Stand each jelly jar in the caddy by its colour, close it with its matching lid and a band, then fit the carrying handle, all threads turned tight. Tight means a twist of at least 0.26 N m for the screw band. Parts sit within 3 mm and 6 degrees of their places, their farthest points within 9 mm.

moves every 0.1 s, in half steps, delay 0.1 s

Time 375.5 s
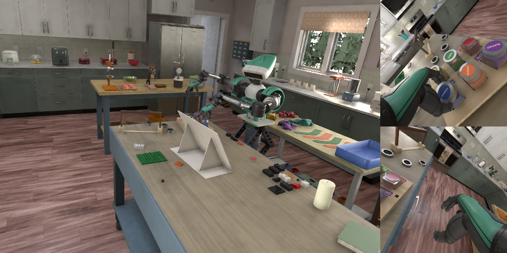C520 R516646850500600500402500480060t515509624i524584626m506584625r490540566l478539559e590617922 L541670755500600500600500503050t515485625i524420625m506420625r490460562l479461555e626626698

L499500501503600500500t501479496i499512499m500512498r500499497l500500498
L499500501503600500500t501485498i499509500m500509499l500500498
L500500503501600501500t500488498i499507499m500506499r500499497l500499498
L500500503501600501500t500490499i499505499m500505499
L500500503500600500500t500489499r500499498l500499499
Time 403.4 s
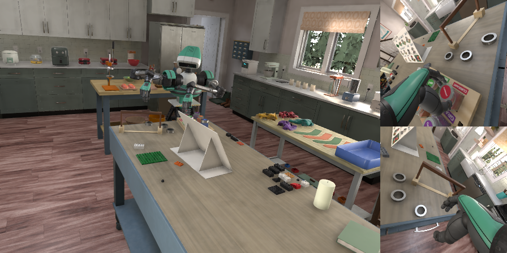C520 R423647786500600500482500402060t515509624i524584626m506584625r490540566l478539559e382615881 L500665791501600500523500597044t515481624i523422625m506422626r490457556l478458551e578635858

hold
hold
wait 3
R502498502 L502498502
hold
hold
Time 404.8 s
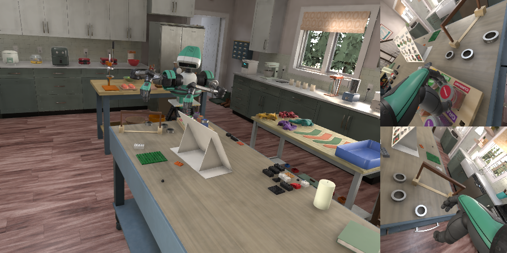C520 R423646786500600500482500402060t515509624i524584626m506584625r490540566l478539559e382615881 L503666791502600499523501597044t515481624i523422625m506422626r490457556l478458551e580636859

hold
hold
hold
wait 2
L500502500
L500508500
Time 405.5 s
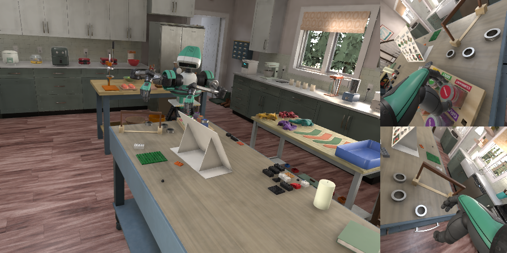C520 R423646786500600500482500402060t515509624i524584626m506584625r490540566l478539559e382615881 L505666791502600498523501597044t515481624i523422625m506422626r490457556l478458551e581636859

L500510500
L500510500
L500510500498500500500
L500510500
hold
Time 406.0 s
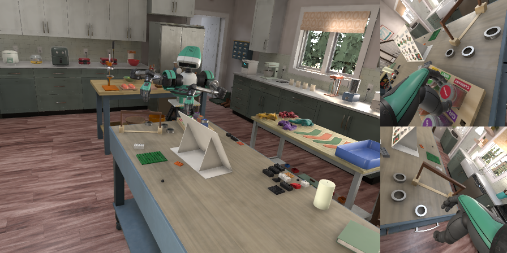C520 R423646786500600500482500402060t515509624i524584626m506584625r490540566l478539559e382615881 L504669791502600498523502597044t515481624i523422625m506422626r490457556l478458551e581638860

L500502502
hold
Li499514498m500513497
Lt501481496i499511499m500510498
Lt500494499i500504499m500503499
L502500500500498500500t500501500i500499500m500499500
Lt500501500i500499500m500499500
L500498500t500501500i500498500m500498500
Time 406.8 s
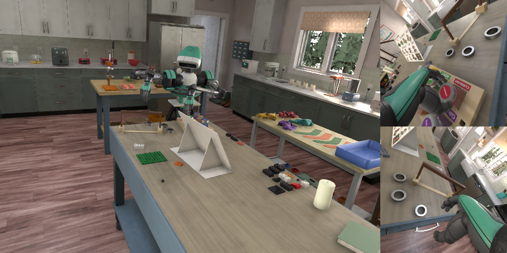C520 R423646786500600500482500402060t515509624i524584626m506584625r490540566l478539559e382615881 L505669791502600497522502598047t515483624i524421625m506421626r490457556l478458551e581638860

Lt500502500i500498500m500498500
Lt500507500i500494500m500495500r500501501l500501501
Lt500508500m500495500r500503503
Lt500506500i500497500m500497499r500502506l500501504
R500502498500498500500t500496500i500504500m500504500 Li500501500r500501504l501503505
R501510494500484500500t500492500i500508500m500508500 Lr500500503l501501506
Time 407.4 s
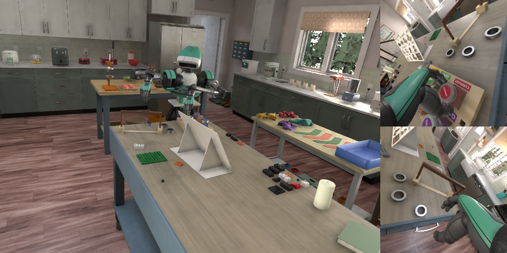C520 R423646786500600500483500402061t515509624i524585626m506585625r490540566l478539559e382615881 L505669791502600497522502598061t515491624i524415625m506415625r490460561l478460554e581638860

R502518489500470500500 L500496500i500501500r500500502
R501524486500462500500 L500476500r500500502l500499503
R501526486500460500500 L507458503500498500500r500500502l500500502
R501524486500458498500 L535450516500492500500r500500502
R503524485500460498500 L567454531502486500500r500500502e552480519
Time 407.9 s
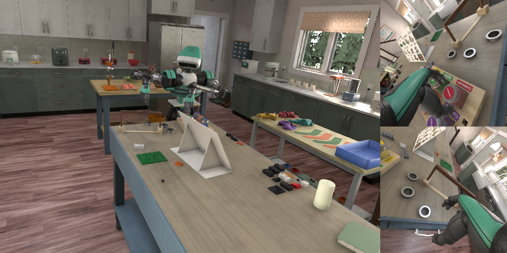C520 R423652783499600500510500401075t515502624i524592626m507592625r490540566l478539559e382615882 L505664791502600497521502598060t515491624i524416625m506415625r490460564l478461559e581636859

R503524485500460500500 L591466541502484502500r500500502e571488532
R506524487500460500500 L599478543502484502500e577496543
R504524487500460500500 L602486545502482500500
R501524486498460500500 L600486545502482500500
R499526486500460500500 L600488547502482500500
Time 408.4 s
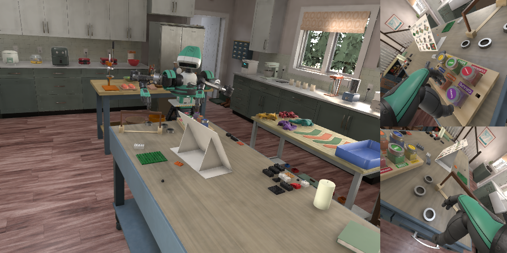C520 R424659778500600500548500412075t515501624i524592626m507592625r490540566l478539559e382618877 L531656802501600498505502600060t515491624i524416625m506415625r490460566l478461559e601634871

R501524486500460500500 L602488547502482500500
R503524485500460500500 L604488544502482500500
R503524485500460500500 L604488544502482502500
R503524485500460500500 L602488547502484502500e557492581
R501524486498460500500 L602486547502484500500
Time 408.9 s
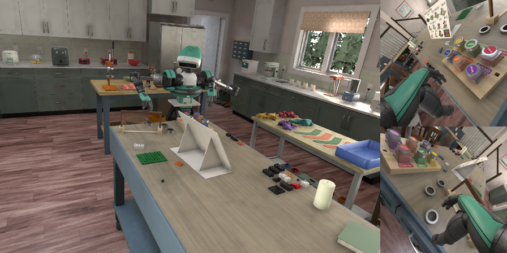C520 R425665775500600500573500432075t515501624i524592626m507592625r490540566l478539559e382620871 L554653813501600499491501600060t515491624i524416625m506415625r490460566l478461559e614635885

R502524487500460500500 L600486545502482500500
R502526487500460500500 L600488545502482500500
R502526487500460500500 L600488545502482500500
R502526487500460500500 L602486545500482500500
R502526489500460500500 L602486545500482502500
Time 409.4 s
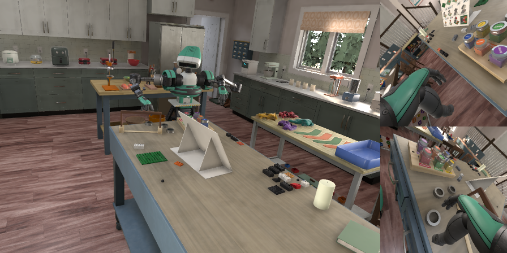C520 R425671771500600500592500462075t515501624i524592626m507592625r490540566l478539559e384621860 L580650824501600499476501597060t515491624i524416625m506415625r490460566l478461559e625633907

R503528491500460500500 L600486545500484502500
R501528494500460500500 L600488545502484500500
R501528494500462500500 L593488542502484500500
R501532494500472500500 L577490535502486500500
R499534496500484500500 L557490524500490500500
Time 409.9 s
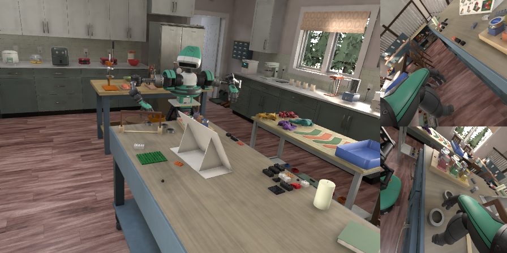C520 R426678769500600500600500495075t515501624i524592626m507592625r490540566l478539559e389623849 L605647835500600500462500592060t515491624i524416625m506415625r490460566l478461559e628628930

R500522498 L529496513
R498508500498498500500 L509498504500498500500
hold
hold
hold
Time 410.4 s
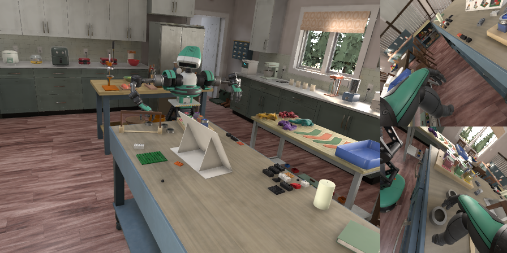C520 R426682769500600499600500500075t515501624i524592626m507592625r490540566l478539559e390623847 L610646838500600500459500591060t515491624i524416625m506415625r490460566l478461559e628626936

R504500499
R514504499
R526510499
R526522499
R518532499t500502500i500498500m500497500
R508532499t500508500i500493500m500491500
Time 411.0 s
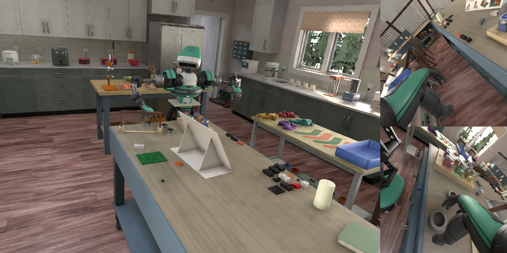C520 R430686769500600500600500500075t515501624i524592626m507592625r490540566l478539559e390624846 L610646838500600500459500591060t515491624i524416625m506415625r490460566l478461559e628626936

R500524500t500512500i500489500m500488500
R498512500500500500500t500511500i500489500m500489500
Rt500503500i500496500m500495500
Rt500498500i500495500m499500500
Rt501509499i499496499m500496499r500500499l501501499
Rt501521497i499491499m500490498r500500497l501501498
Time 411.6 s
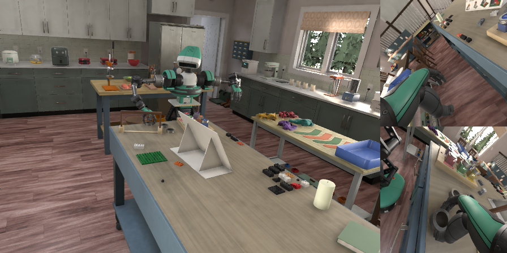C520 R430690769500600500600500500055t515510625i524581626m506580625r490540566l478539559e391624845 L610646838500600500459500591060t515491624i524416625m506415625r490460566l478461559e628626936

Rt502530494i499488498m500486497l501500497
Ri499487498r500500497l501500497
Rt502530494i498484498m500484496r500500497
R502496500t502529494r500500497l500500498
R504478501500496500500r500500497l500500498
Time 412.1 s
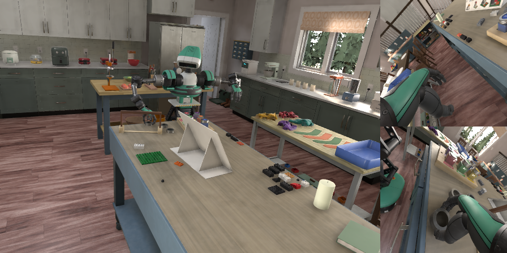C520 R430690769500600500600500500051t515514624i524580625m506579625r490540562l479539556e391624845 L610646838500600500459500591060t515491624i524416625m506415625r490460566l478461559e628626936

R513460504500492500500t502527495i499486498m500486497l500500498
R528446507500482500500t501524496i499487498m500488497r500501497l500501498
R545444512500470500500t501522496i499489498l500501498
R555444514500462500500t501520497i498490499m500490498
R559444514500462500500t501519497r500501499l500501499
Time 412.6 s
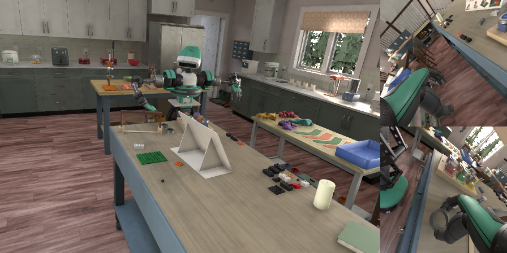C520 R436680770500600499599500513051t515513624i525579625m506579625r490540558l479540553e392624844 L610646838500600500459500591060t515491624i524416625m506415625r490460566l478461559e628626936

R559446514502462500500i499491499l500501499
R558446516502462500500i499490499r499501499
R558448516500462500500t501522497i499489499m500489498r499501499l500501499
R560448516500462500500t501523496i498488498m500488497e528486462
R562452517502462500500r500502499
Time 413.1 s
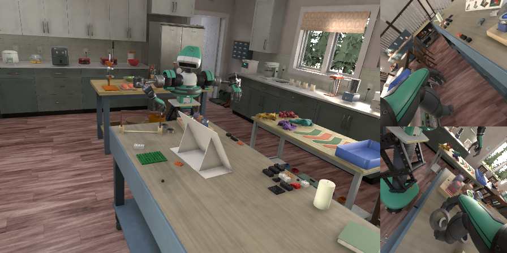C520 R451666774500600499589500545051t515513624i524579626m506579625r490542556l478542551e397623836 L610646838500600500459500591060t515491624i524416625m506415625r490460566l478461559e628626936

R566456517502464500500
R570472518500464500500
R575486519500462500500
R577496521500462500500
R577500521502462500500t502524496
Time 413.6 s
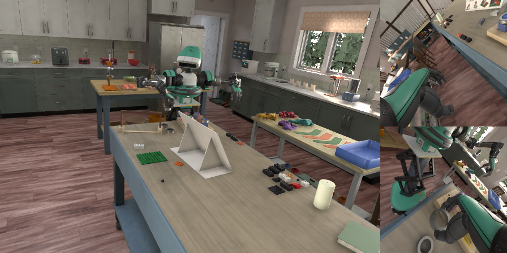C520 R468658779500600499569500572051t515513624i524579625m506579625r490543556l478542551e407621826 L610646838500600500459500591060t515491624i524416625m506415625r490460566l478461559e628626936

R577502521502462498500
R577504521502464498500e558494463
R577506521500464498500
R577508521500462500500
R577512521500462500500
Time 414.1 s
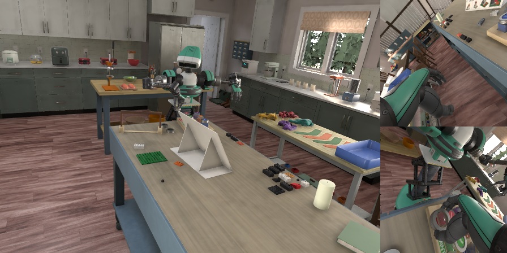C520 R490658785501600500539499592051t515513624i524579625m506579625r490543556l478542551e425620814 L610646838500600500459500591060t515491624i524416625m506415625r490460566l478461559e628626936

R575514519500464500500
R560520516500474498500
R541524511500486498500e535502490
R518516507
R505504503
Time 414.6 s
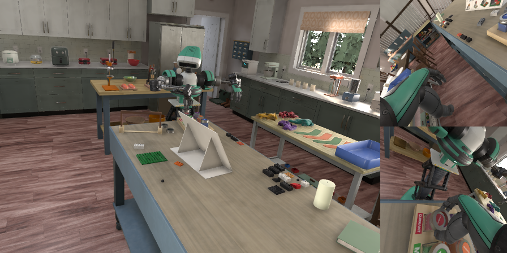C520 R505663789501600501516499599051t515513624i524579625m506579625r490543556l478542551e437621810 L610646838500600500459500591060t515491624i524416625m506415625r490460566l478461559e628626936

R498500500498500500500
hold
R500500500500500500500
hold
R501502504
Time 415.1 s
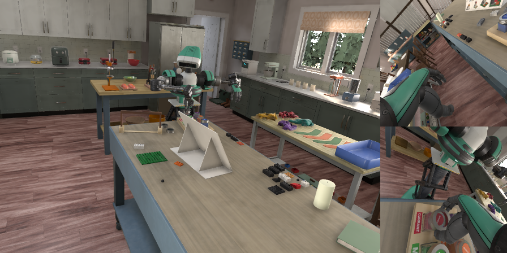C520 R505664789501600500516500599051t515513624i524579625m506579625r490543556l478542551e437621810 L610646838500600500459500591060t515491624i524416625m506415625r490460566l478461559e628626936

R503504508
R504506509500500498500
R503506508
R503508504
R502510502
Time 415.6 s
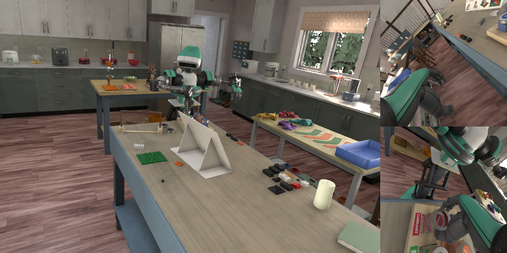C520 R506665790502600500516500599051t515513624i524579625m506579625r490543556l478542551e436622810 L610646838500600500459500591060t515491624i524416625m506415625r490460566l478461559e628626936

R500512502
R500510500
R500510500
R500512500
R500512500
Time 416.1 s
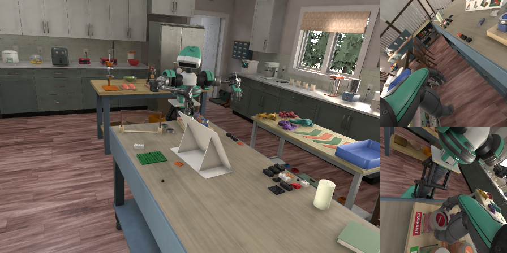C520 R506668790502600500516500599051t515513624i524579625m506579625r490543556l478542551e436623810 L610646838500600500459500591060t515491624i524416625m506415625r490460566l478461559e628626936

R500510500
R500506500
R500498500
hold
hold
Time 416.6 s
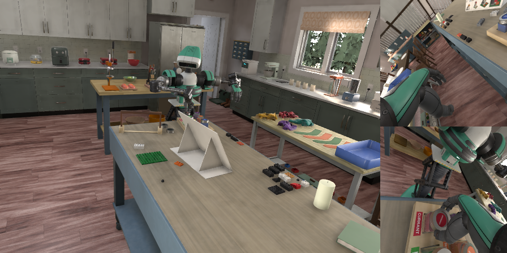C520 R506669790502600500516500599051t515513624i524579625m506579625r490543556l478542551e436624810 L610646838500600500459500591060t515491624i524416625m506415625r490460566l478461559e628626936

R500500500
hold
hold
R500500500500508500500t502525496m499487497
R500502500500526500500
R500502500498552500500
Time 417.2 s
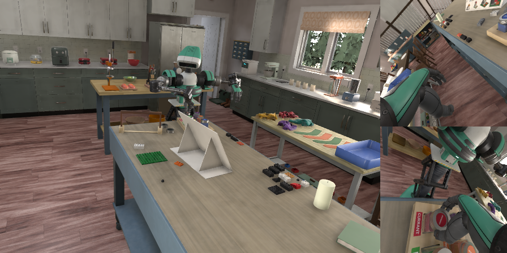C520 R506669790502600500520500598051t515513624i524579625m506578625r490543556l478542551e435624810 L610646838500600500459500591060t515491624i524416625m506415625r490460566l478461559e628626936

R500504500498580500500
R500504498500600500500
R500504498500608498500
R500502498500608498500
R500504498500608500500
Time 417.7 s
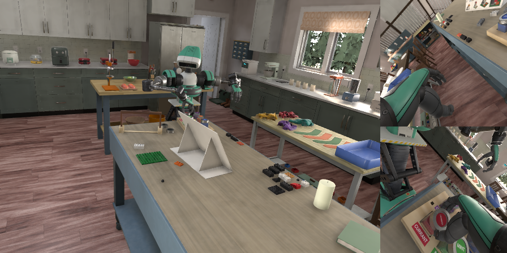C520 R506669790501600498583501556051t516512624i524579625m505578625r490543556l478542551e419625817 L610646838500600500459500591060t515491624i524416625m506415625r490460566l478461559e628626936

R498504498500608500500t501526496i499488499
R498504498500608500500
R498504498500608500500
R498504500498608500500
R498504500498608500500t501524496m501488497
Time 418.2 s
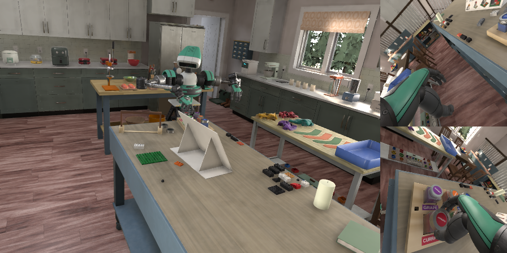C520 R506669790499600499594501466051t515513624i524579626m505578625r490543556l478542551e405623827 L610646838500600500459500591060t515491624i524416625m506415625r490460566l478461559e628626936

R498504500498608500500
R498504500500610502500
R498504500500610502500
R498504500498610502500
R498504500498610502500
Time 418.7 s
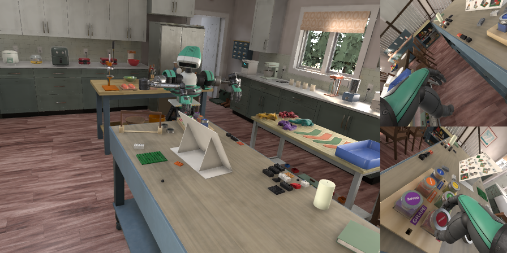C520 R505670790499600500527500404051t514513624i524579626m506579625r490543556l478542551e411624822 L610646838500600500459500591060t515491624i524416625m506415625r490460566l478461559e628626936

R498504500500602502500
R498504500501582504500
R498504500501556504500t503523496i499489498
R498504500501528504500
hold
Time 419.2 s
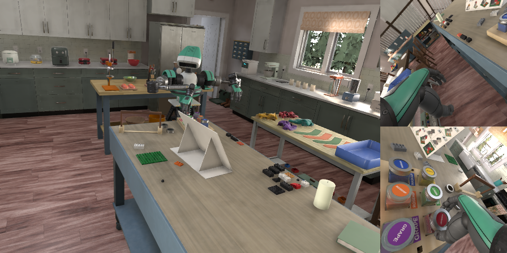C520 R505670790499600501459500409051t514513624i525579625m506579625r490543556l478542551e430626812 L610646838500600500459500591060t515491624i524416625m506415625r490460566l478461559e628626936

hold
R500500500500500500500
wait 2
Rt504524496i498489499
Rt504523497m499488497
Rt502511499i499495500m500494499
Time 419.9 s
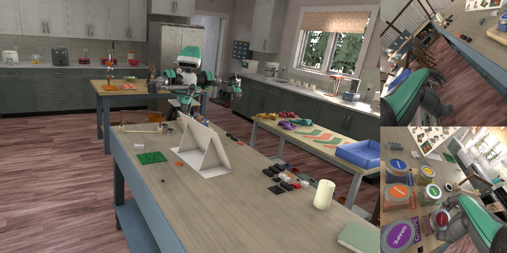C520 R505670790499600501457500410051t514513624i525579625m506579625r490543556l478542551e431626812 L610646838500600500459500591060t515491624i524416625m506415625r490460566l478461559e628626936

R500504500500498500500t499500500i501500500m501500500e496492501
R500504500500494498500t499499500i500501500m501501500e494486503
R500504502500492498500t499499500i500502500m500502500e492486503
R498502502500480500500t500498500i500502500m500502500e483488507
R498500500500460500500t500497500i500503500m500503500
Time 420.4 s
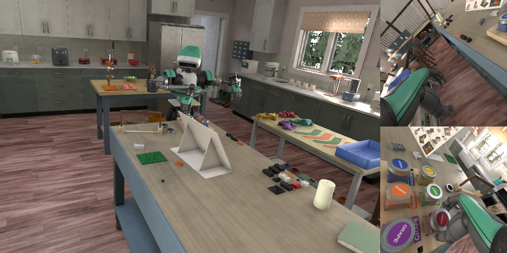C520 R505670790500600500460500408055t514510624i525581626m506581625r490543556l478542551e430624812 L610646838500600500459500591060t515491624i524416625m506415625r490460566l478461559e628626936

R500498500500434500500t500494500i500507500m500508500r500499502l500499501
R498500500500410500500i499506500m500507500r500498506l501498505
R498500500500394498500t501497500m500504500r500498504l500498504
R498498500500388498500r500499507l501498506
R498498500500390498500t501500500r500499505
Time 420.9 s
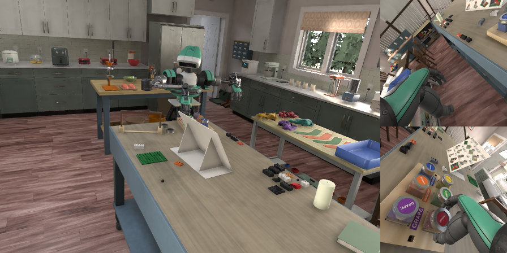C520 R505671790499600500521501402068t514505624i524588626m506589625r490541560l478540554e414624820 L610646838500600500459500591060t515491624i524416625m506415625r490460566l478461559e628626936

R498498500500392498500r500499505l501499504
R500498498502394498500r500500502
R500500498502396498500r500500501l500500501
R499498496502398498500
R500498498502396498500
